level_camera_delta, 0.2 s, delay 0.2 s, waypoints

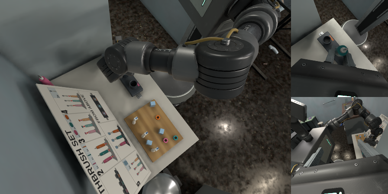R 2 212 677, 64 35 -68, -74 5 -67, 110. L -13 610 367, 15 82 55, 96 0 -27, 26. Base. Camera 1500, 11 93 34, 99 -12 0

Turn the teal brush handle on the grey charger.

R500500500 L500502500500489500474
